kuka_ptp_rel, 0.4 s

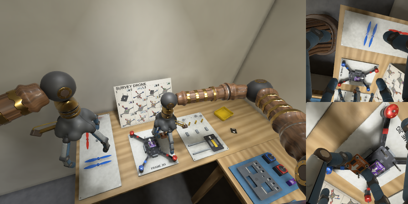R joints 40 80 -105 114 75 -82 -13, 576 -105 102, -1 -1 -100, -1 100 -1, 38, tips 0 -28 179, 121 0 174, 0 29 178, -121 0 174. L joints 70 93 -83 134 97 -93 -58, 495 293 320, 0 0 -100, 54 84 0, 150, tips 0 85 179, 85 0 179, 0 -85 179, -85 0 179. Torso joints 430. Base. Camera 116 170 852, 68 -28 -68, -33 -94 6

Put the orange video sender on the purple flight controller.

R: PTP_REL {A1 -8.84, A2 -1.64, A3 1.50, A4 -3.82, A5 -0.32, A6 -0.97, A7 4.95}
R: GRIP(22.8)
L: PTP_REL {A1 -0.06, A2 0.07, A3 0.08, A4 0.06, A5 0.08, A6 -0.03, A7 0.12}
L: GRIP(150.0)
